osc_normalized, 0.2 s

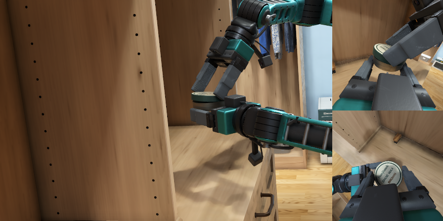R 545 201 195, 47 47 -75, 71 -71 0, 80. L 546 204 147, 71 -71 0, -71 -71 0, 74. Camera 290 1395 416, 28 -94 -21, -96 -27 -10

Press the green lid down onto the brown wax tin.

[0.009, 0.006, -0.024, -0.073, 0.072, 0.000, -0.28, 0.000, 0.000, 0.000, 0.000, 0.000, 0.000, -0.28]
